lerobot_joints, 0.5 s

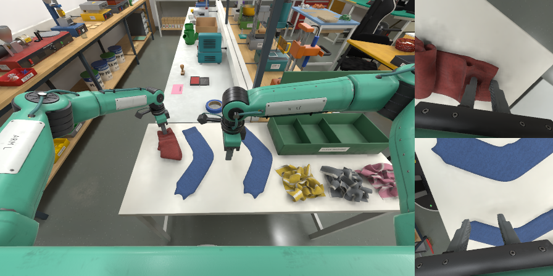R joints 97 30 -102 117 -89 80 -5, 479 -75 166, 1 0 -100, 100 1 1, 49. L joints 86 26 -113 59 104 -69 -34, 727 232 15, -6 -3 -100, 90 42 -7, 24. Torso joints 693. Base. Head 0 49. Camera 134 0 631, 66 0 -75, 0 -100 0
{"right_j1.pos": 96.9, "right_j2.pos": 30.5, "right_j3.pos": -101.9, "right_j4.pos": 116.6, "right_j5.pos": -89.3, "right_j6.pos": 79.8, "right_j7.pos": -4.9, "right_grip.pos": 44, "left_j1.pos": 86.0, "left_j2.pos": 25.6, "left_j3.pos": -113.2, "left_j4.pos": 59.5, "left_j5.pos": 103.6, "left_j6.pos": -68.6, "left_j7.pos": -33.7, "left_grip.pos": 22, "t1.pos": 692.7, "forward.pos": 0.0, "left.pos": 0.0, "turn_left.pos": 0.0, "pan.pos": -0.1, "tilt.pos": 48.6}

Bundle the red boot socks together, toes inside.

{"right_j1.pos": 96.9, "right_j2.pos": 30.5, "right_j3.pos": -101.9, "right_j4.pos": 116.5, "right_j5.pos": -89.3, "right_j6.pos": 79.8, "right_j7.pos": -5.0, "right_grip.pos": 44, "left_j1.pos": 86.1, "left_j2.pos": 26.1, "left_j3.pos": -113.6, "left_j4.pos": 61.6, "left_j5.pos": 102.6, "left_j6.pos": -67.9, "left_j7.pos": -32.0, "left_grip.pos": 13, "t1.pos": 692.4, "forward.pos": 0.0, "left.pos": 0.1, "turn_left.pos": 0.0, "pan.pos": -0.1, "tilt.pos": 48.6}
